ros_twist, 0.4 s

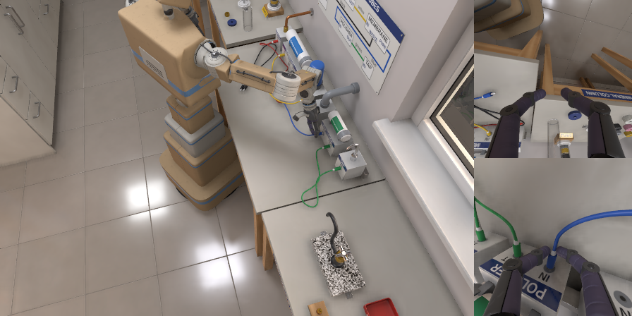R 266 -637 49, -7 -39 -92, 40 83 -39, 8, tips 0 -12 146, 0 12 147. L 317 242 125, 31 -4 -95, 25 97 4, 24, tips 0 21 146, 0 -19 146. Base. Camera -566 -1097 1328, 32 42 -85, 73 -69 -6

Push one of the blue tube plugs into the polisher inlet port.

right_twist: {linear: {x: 0.000, y: 0.000, z: 0.000}, angular: {x: 0.00, y: 0.00, z: 0.00}}
right_gripper: {position: 0.000}
right_thumb: {thumb_x: 0.000, thumb_y: 0.051, thumb_z: -0.029}
right_index: {index_x: 0.000, index_y: -0.074, index_z: -0.048}
left_twist: {linear: {x: 0.000, y: 0.000, z: 0.000}, angular: {x: 0.00, y: 0.00, z: 0.00}}
left_gripper: {position: 0.024}
left_thumb: {thumb_x: 0.000, thumb_y: 0.000, thumb_z: 0.000}
left_index: {index_x: 0.000, index_y: 0.000, index_z: 0.000}
cmd_vel: {linear: {x: 0.000, y: 0.000}, angular: {z: 0.000}}
